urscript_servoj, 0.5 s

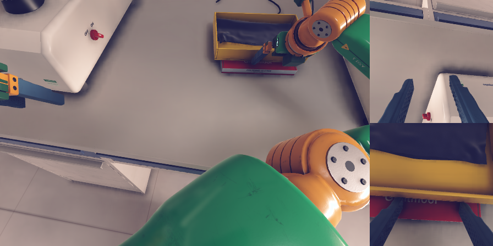R joints 104 114 -91 120 -112 80 45, 295 -470 842, 41 -34 -85, -64 -77 1, 80. L joints 108 31 -68 107 93 -97 48, 389 50 961, 41 -22 -89, 49 87 1, 51. Torso joints 647. Camera 106 -37 1199, 41 -29 -87, -58 -81 0
servoj([1.8218, 1.9933, -1.5880, 2.0948, -1.9538, 1.4046, 0.7769]) # right
rq_move(0) # right
servoj([1.8834, 0.5400, -1.1884, 1.8611, 1.6181, -1.6943, 0.8407]) # left
rq_move(94) # left
set_torso([0.647])

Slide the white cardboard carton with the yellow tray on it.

servoj([1.8787, 1.6562, -1.2022, 1.9133, -1.7319, 1.9837, 0.8242]) # right
rq_move(102) # right
servoj([1.8823, 0.5504, -1.1851, 1.8687, 1.6206, -1.6950, 0.8403]) # left
